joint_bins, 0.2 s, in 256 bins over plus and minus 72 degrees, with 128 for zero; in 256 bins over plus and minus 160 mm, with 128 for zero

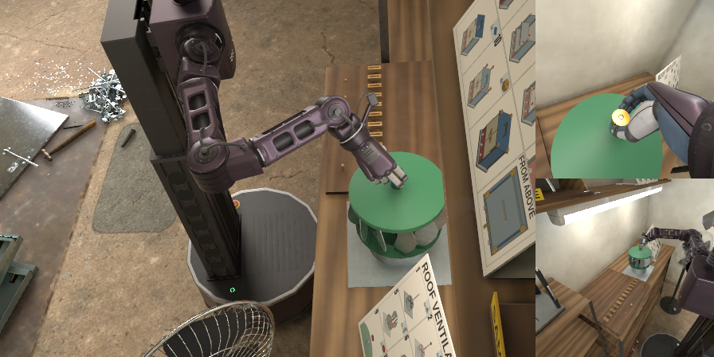R joints 65 87 -61 113 51 -75 104, 477 -441 272, 38 17 -91, 40 -92 0, 28, tips 14 19 104, 19 59 104, 5 60 104, -8 34 50, -18 34 45. Torso joints 762. Base. Camera 380 -1284 1356, -13 62 -77, 98 -2 -18

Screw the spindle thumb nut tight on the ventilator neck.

128 130 128 126 133 136 114 87 128 128 128 128 128 128 128 128 128 128 128 128 128 128 128 128 128 128 128
